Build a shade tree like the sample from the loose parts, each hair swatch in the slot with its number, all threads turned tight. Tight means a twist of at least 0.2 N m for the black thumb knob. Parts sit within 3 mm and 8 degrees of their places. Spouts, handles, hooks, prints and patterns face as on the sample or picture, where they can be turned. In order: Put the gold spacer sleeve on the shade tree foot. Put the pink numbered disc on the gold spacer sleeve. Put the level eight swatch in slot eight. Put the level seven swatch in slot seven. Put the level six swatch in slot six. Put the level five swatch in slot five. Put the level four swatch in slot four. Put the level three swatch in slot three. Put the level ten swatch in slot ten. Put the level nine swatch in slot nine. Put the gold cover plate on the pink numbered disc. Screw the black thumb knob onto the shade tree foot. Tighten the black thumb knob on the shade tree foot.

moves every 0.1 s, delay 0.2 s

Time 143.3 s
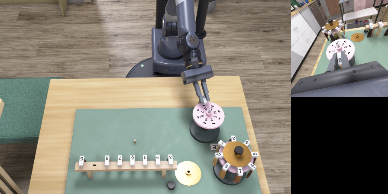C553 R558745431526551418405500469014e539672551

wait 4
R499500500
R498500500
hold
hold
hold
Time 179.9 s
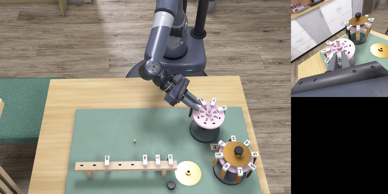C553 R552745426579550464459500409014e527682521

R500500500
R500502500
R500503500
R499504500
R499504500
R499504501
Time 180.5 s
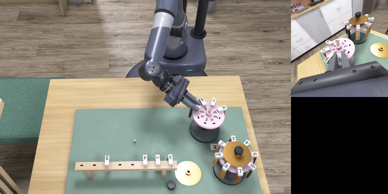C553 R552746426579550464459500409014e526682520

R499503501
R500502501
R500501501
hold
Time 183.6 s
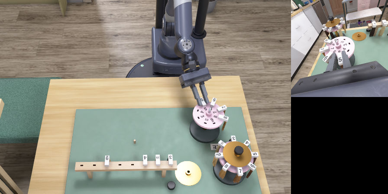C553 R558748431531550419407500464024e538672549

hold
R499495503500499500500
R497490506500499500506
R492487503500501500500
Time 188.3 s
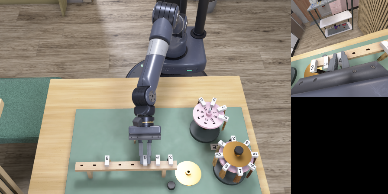C553 R501755374501555417400499498014e522697501

R503486522500497500500
R508492525500494500500
R514494528500489500500
R520494531500485500500
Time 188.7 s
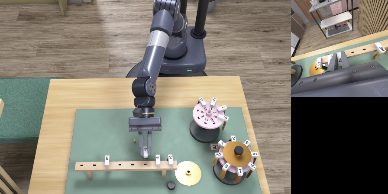C553 R502749381504555417400499495014e523691508

R522494531500483500500
R523494530500482500500
R523494528500481500500
R524495528500481499500
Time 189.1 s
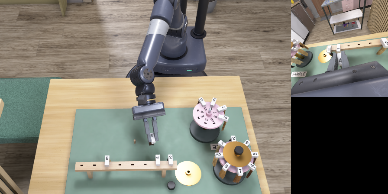C553 R511747394522555419404499473014e523685517

R523495528501482499500
R523495529501482500500
R523495528500482500500
R523495528500482500500
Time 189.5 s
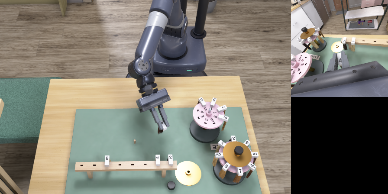C553 R520745405541555427413500451014e523683521

R524495528500482500500
R525496527500482500500
R527496524500482500500
R529496522500482500500
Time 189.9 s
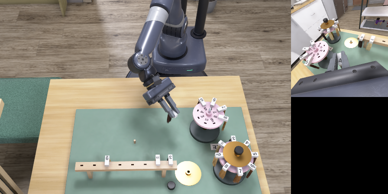C553 R532743418561555443432499427014e524680526

R531498515501485500500
R532500507501488500500
R526503501500491499500
R519505498500494499500
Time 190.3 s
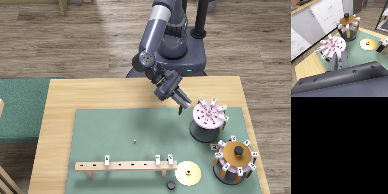C553 R544742426572555458450499414014e526680526

R510505499
R503504500
R500502501499500500500
hold
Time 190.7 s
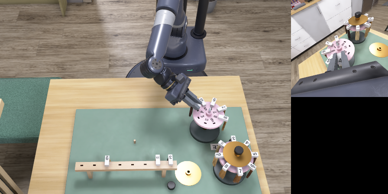C553 R552744425576555465458500409014e528681522

R499500500
R499500500
hold
hold
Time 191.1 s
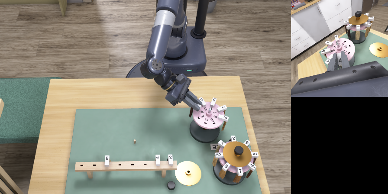C553 R552745425576555465458499409014e528682522

hold
R500500501
R499502501
R499503501
R499504500
R500504500
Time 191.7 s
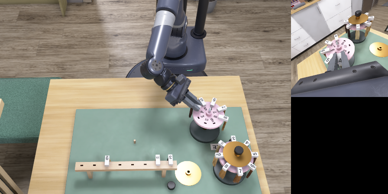C553 R552746426576555465458499409014e528682522

R500504501
R500504501
R499503501
R500502501
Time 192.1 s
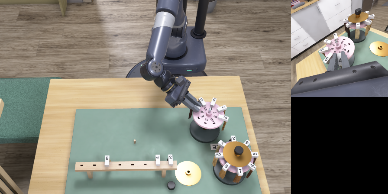C553 R552748425576555465458499409014e527682521

hold
hold
R500499502500503500500
R500499503500507500500
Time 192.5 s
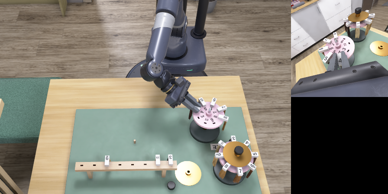C553 R552748425576555465458499409014e527682521

R502499504500512501500
R503499505500515501500
R503499506500517500500
R503499506500518500500
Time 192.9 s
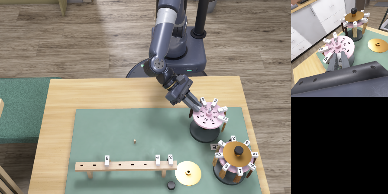C553 R553748426570555455447499416014e529680525

R504499506500519500500
R505499505500519500500
R505500505500518500500
R505500504500518500500
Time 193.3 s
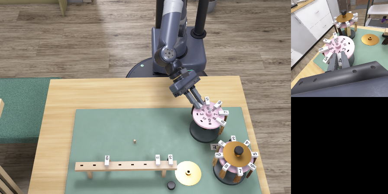C553 R555748429555555437425499434014e534675536

R505500504501518500500
R505499503501517501500
R504499502500513501500
R502500502500508500500
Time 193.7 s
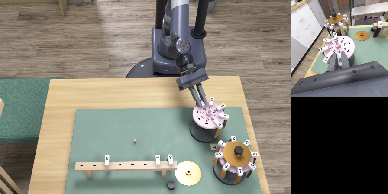C553 R557748430533555424409499459014e538672547

hold
R500500501500501500500
hold
hold
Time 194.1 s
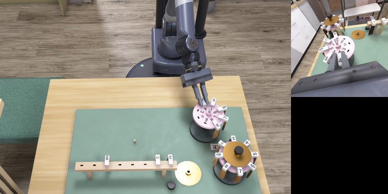C553 R558748431528555421406499466014e539672549

R500499500500500500510
hold
hold
R499500501
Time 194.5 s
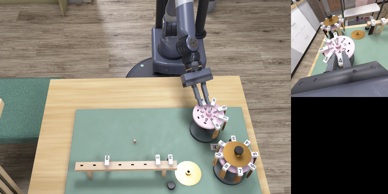C553 R558748431527555421406499467023e539672549

hold
hold
hold
R499494503
R497489505500500500506
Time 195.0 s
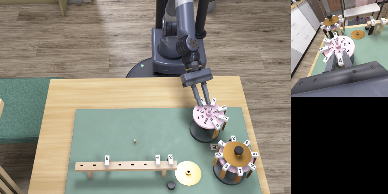C553 R558748431527555421406499467024e539672549

R493487502500501500500
R489488495500502500500
R484493481500504499500
R478499468500506499500
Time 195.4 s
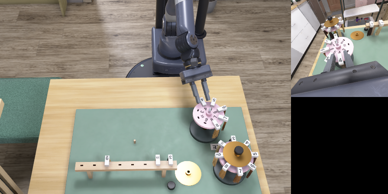C553 R556744432527555421405499467030e538672552

R475503460500507500500
R474504457500508500500
R473504455500508500500
R472504455500508500500
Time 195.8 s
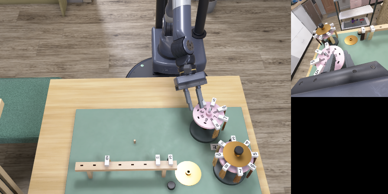C553 R548744419521555419403500475030e538674542

R473504456500508500500
R473504456500508500500
R474505457499508500500
R476507460499507500500
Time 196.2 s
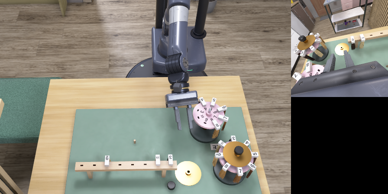C553 R535746397510556418401500488030e535682520

R482508470500505500500
R487509480500504500500
R493507491
R498504498
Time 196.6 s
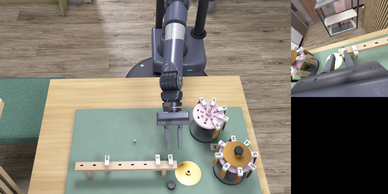C553 R526749382503556417400500496030e533688510

R500501501
R501501501
R500500501
hold
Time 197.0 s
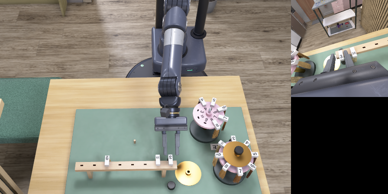C553 R524752380502556417400500498030e532690507

hold
hold
R500501498
R499504495500500500495
R499508491
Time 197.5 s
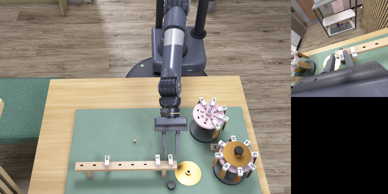C553 R524752379502556417400500498030e532691507

R498509489499501500500
R499508491
R500506495
hold
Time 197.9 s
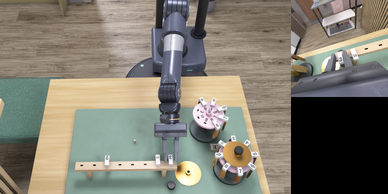C553 R524756375501556417400500499025e532694502

hold
R499499501500500500485
hold
R500499501
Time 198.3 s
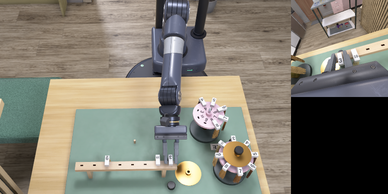C553 R524757374501556417400500499021e532695501

hold
hold
R500499501500500500495
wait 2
R499493501
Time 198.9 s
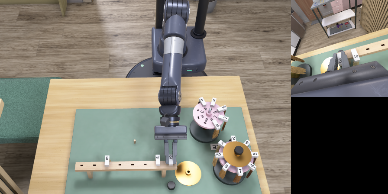C553 R524757374501556417400500499014e532695501

R499486502
R500482509
R500483516
R501487522500497500500
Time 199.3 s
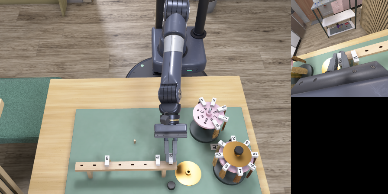C553 R524753375501556417400500499014e532694502

R503492525500493500500
R505494528501488500500
R508494530501484500500
R509494531500482500500
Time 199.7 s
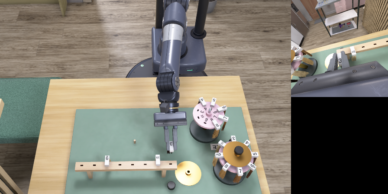C553 R525749386509556418401500489014e531687513

R509494529500482500500
R509494528500482499500
R509495528500482499500
R509495528499481500500
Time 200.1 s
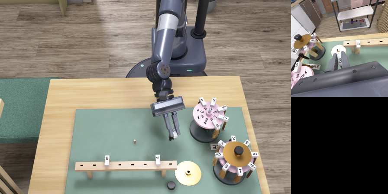C553 R529746399531556423407500463014e529682520

R509495527500482500500
R510494527500482500500
R511495527500482500500
R511496527500482500500
